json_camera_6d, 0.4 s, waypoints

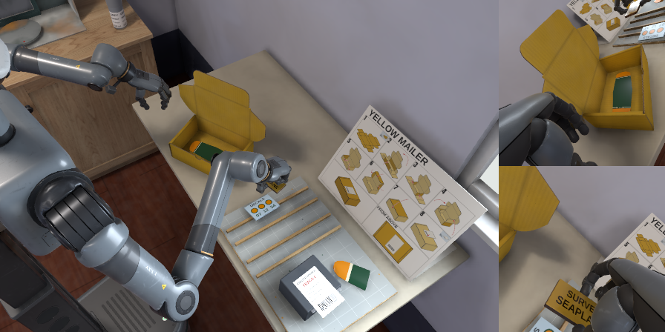R 65 48 1252, 1 59 81, 74 -55 40, 22, tips 17 20 107, 26 72 109, 6 45 65, -13 42 57. L -308 -199 1400, 1 58 81, -99 14 -9, 36, tips 16 -20 123, 26 -73 124, 6 -73 124, -15 -73 121. Base. Camera 2019, 0 -59 -81
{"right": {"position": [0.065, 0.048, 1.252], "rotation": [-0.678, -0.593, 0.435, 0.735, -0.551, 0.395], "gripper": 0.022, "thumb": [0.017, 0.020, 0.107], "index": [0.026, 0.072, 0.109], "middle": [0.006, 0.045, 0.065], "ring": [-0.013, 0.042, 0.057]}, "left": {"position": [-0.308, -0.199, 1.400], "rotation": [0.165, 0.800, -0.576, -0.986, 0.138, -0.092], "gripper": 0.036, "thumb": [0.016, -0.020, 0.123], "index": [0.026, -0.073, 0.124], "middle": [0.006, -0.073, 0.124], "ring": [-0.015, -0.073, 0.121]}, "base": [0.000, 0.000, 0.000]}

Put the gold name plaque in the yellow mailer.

{"right": {"position": [-0.037, -0.037, 1.318], "rotation": [-0.742, -0.543, 0.392, 0.670, -0.603, 0.434], "gripper": 0.006, "thumb": [0.018, 0.024, 0.107], "index": [0.026, 0.068, 0.108], "middle": [0.006, 0.045, 0.065], "ring": [-0.013, 0.042, 0.057]}, "left": {"position": [-0.308, -0.200, 1.401], "rotation": [0.165, 0.800, -0.577, -0.986, 0.138, -0.091], "gripper": 0.036, "thumb": [0.016, -0.020, 0.123], "index": [0.026, -0.073, 0.124], "middle": [0.006, -0.073, 0.124], "ring": [-0.015, -0.073, 0.121]}, "base": [0.000, 0.000, 0.000]}
